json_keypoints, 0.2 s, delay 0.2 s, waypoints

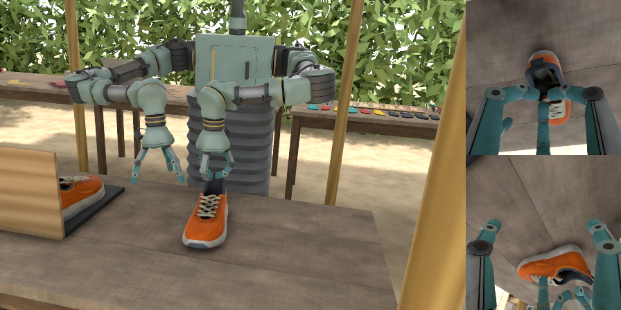R 431 -158 109, 8 13 -99, -49 87 7, 142, tips 0 -82 147, 71 41 146, -71 41 147. L 432 -6 115, 0 0 -100, -26 97 0, 15, tips 0 16 132, 14 -8 132, -13 -8 132. Base. Camera 1448 172 535, -94 -11 -32, -13 99 5
{"right": {"points": [421.0, -173.7, 228.1, 470.6, -228.3, 103.5, 390.4, -87.9, 115.5], "thumb": [0.0, -81.6, 147.0], "index": [71.4, 41.1, 146.2], "middle": [-70.5, 40.5, 146.9]}, "left": {"points": [431.9, -6.4, 234.7, 427.1, 10.8, 114.7, 436.3, -23.3, 114.7], "thumb": [0.0, 16.0, 132.0], "index": [13.5, -7.5, 132.4], "middle": [-13.3, -7.9, 132.1]}, "base": [0.0, 0.0, 0.000]}

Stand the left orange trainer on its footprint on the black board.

{"right": {"points": [421.2, -173.0, 228.2, 470.8, -227.5, 103.5, 390.6, -87.2, 115.6], "thumb": [0.0, -82.5, 147.0], "index": [71.0, 40.8, 145.9], "middle": [-70.6, 40.6, 146.8]}, "left": {"points": [431.9, -5.5, 233.9, 427.0, 11.6, 113.8, 436.2, -23.8, 114.0], "thumb": [0.0, 15.9, 132.1], "index": [13.7, -7.9, 132.7], "middle": [-13.7, -8.1, 132.3]}}
